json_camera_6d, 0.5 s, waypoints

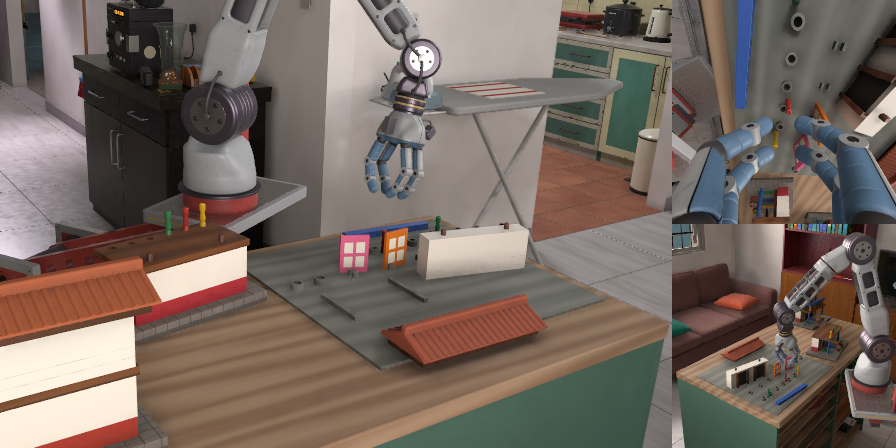R 101 -68 1599, -23 96 14, 70 26 -67, 23, tips 19 -19 146, 18 19 147, -18 20 146, -18 -20 147. Base. Camera 603, 5 -94 -34
{"arm": {"position": [0.101, -0.068, 1.599], "rotation": [0.679, 0.054, 0.732, 0.697, 0.265, -0.666], "gripper": 0.023, "thumb": [0.019, -0.019, 0.146], "index": [0.018, 0.019, 0.147], "middle": [-0.018, 0.020, 0.146], "ring": [-0.018, -0.020, 0.147]}, "base": [0.000, 0.000, 0.000]}

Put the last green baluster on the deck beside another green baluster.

{"arm": {"position": [0.200, -0.047, 1.679], "rotation": [0.681, 0.047, 0.731, 0.696, 0.267, -0.666], "gripper": 0.023, "thumb": [0.019, -0.020, 0.146], "index": [0.018, 0.019, 0.146], "middle": [-0.018, 0.020, 0.146], "ring": [-0.018, -0.020, 0.147]}, "base": [0.000, 0.000, 0.000]}
